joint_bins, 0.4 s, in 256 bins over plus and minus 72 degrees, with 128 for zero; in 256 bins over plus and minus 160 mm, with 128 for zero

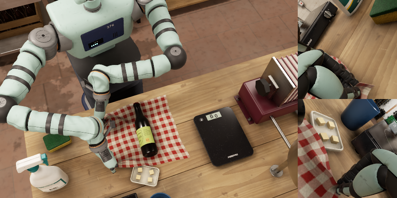R joints 91 68 -81 106 -142 72 -131, 594 -208 25, 0 0 -100, 100 0 0, 0, tips 10 31 106, 16 40 105, 5 41 106. L joints 97 14 -74 104 79 -99 109, 403 -166 25, 0 0 -100, -84 53 0, 0, tips 13 -27 104, 18 -38 104, 4 -38 105. Torso joints 186. Base. Camera 938 -212 1073, -44 22 -87, 49 87 -3

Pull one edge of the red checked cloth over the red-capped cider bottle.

134 125 129 126 131 134 125 0 128 128 128 128 128 128 128 128 128 131 135 131 134 135 125 128 0 128 127 128 128 129 128 128 128 128 128 128 128 128
